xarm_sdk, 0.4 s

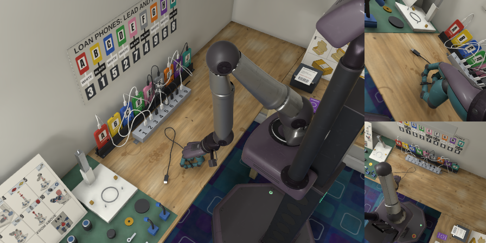R 310 244 9, 0 -1 -100, 82 57 0, 0, tips 18 37 106, 25 52 107, 7 46 62, -10 43 56, -22 42 51. Base. Camera -175 811 1168, 45 -47 -76, -72 -69 0
arm.set_servo_cartesian([310.1, 243.8, 8.8, -179.8, 0.2, 125.0])
arm.set_gripper_position(0)
arm.move_thumb(17.7, 37.4, 106.5)
arm.move_index(25.5, 52.1, 106.8)
arm.move_middle(6.5, 45.5, 62.4)
arm.move_ring(-10.1, 42.7, 56.1)
arm.move_little(-22.0, 41.9, 51.0)
base.move(0.0, 0.0, 0.0)

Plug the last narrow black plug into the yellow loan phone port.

arm.set_servo_cartesian([309.4, 241.3, 9.1, -179.9, -0.1, 145.8])
arm.move_thumb(19.8, 45.2, 103.2)
arm.move_index(20.3, 44.9, 101.2)
arm.move_ring(-10.4, 42.7, 56.4)
arm.move_little(-21.6, 41.9, 51.2)
